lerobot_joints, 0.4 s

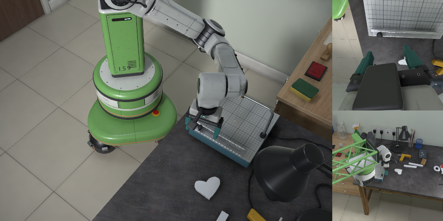R joints -95 54 83 110 -58 -108 -157, 652 227 122, -1 -1 -100, 53 85 -1, 88. Torso joints 460. Camera 1238 -2 1029, -60 10 -79, 16 99 1
{"j1.pos": -94.9, "j2.pos": 54.2, "j3.pos": 83.0, "j4.pos": 110.4, "j5.pos": -57.8, "j6.pos": -107.5, "j7.pos": -156.5, "grip.pos": 93, "t1.pos": 460.3}

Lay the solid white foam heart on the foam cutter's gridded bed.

{"j1.pos": -78.1, "j2.pos": 57.4, "j3.pos": 78.9, "j4.pos": 94.2, "j5.pos": -57.6, "j6.pos": -101.7, "j7.pos": -148.5, "grip.pos": 100, "t1.pos": 460.1}
